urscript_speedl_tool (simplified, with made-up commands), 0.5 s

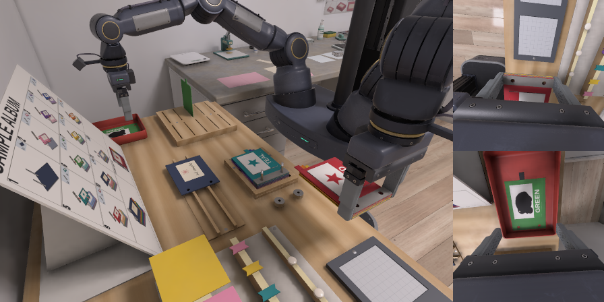R -317 332 731, -2 100 -2, -47 0 88, 103. L 217 299 300, 0 100 0, -88 0 -47, 90. Base. Camera 413, -1 56 83, 100 2 0

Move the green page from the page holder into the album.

right: speedl(in_tool([-0.168, 0.015, -0.123, 0.00, 0.44, 0.00]), a=5)
right: rq_move(4)
left: speedl(in_tool([0.000, 0.000, 0.000, 0.00, 0.00, 0.00]), a=5)
left: rq_move(60)
set_base([0.000, 0.000, 0.000])
